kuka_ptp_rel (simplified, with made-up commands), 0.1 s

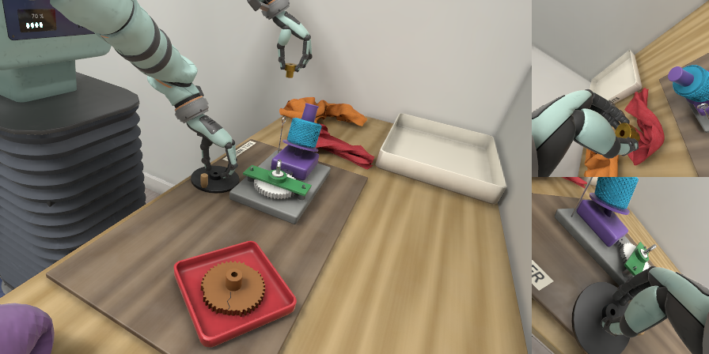R joints 108 21 -109 103 -154 80 -82, 465 50 794, 0 0 -100, 100 4 0, 28, tips 13 18 105, 18 59 106, 4 60 105. L joints 132 86 -124 127 87 -77 119, 493 300 972, 0 0 -100, -90 -43 0, 21, tips 12 -21 105, 18 -53 105, 3 -55 105. Torso joints 192. Base. Camera 791 -440 1141, -34 78 -52, 88 46 11

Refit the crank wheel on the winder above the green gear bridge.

R: PTP_REL {A1 -0.20, A2 -0.13, A3 -0.13, A4 -0.15, A5 -0.19, A6 -0.07, A7 0.13}
R: GRIP(19.9)
R: SET_thumb({thumb_x 0.0, thumb_y 1.2, thumb_z 0.0})
R: SET_index({index_x 0.0, index_y -1.7, index_z 0.0})
R: SET_middle({middle_x 0.0, middle_y -1.3, middle_z 0.0})
L: GRIP(6.1)
